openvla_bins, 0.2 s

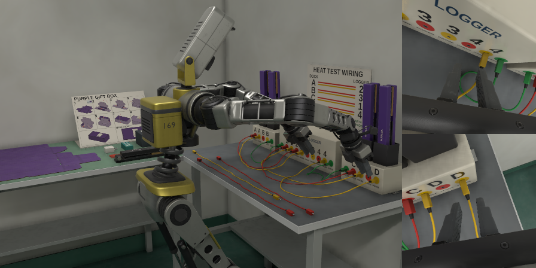R 593 135 1549, 49 80 35, 32 21 -92, 24. L 459 74 1828, 58 78 25, 50 -9 -86, 24. Base. Camera 1401, -3 -97 -23

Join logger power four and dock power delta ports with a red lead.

109 124 117 129 155 134 55 100 119 140 131 101 125 55 128 128 128
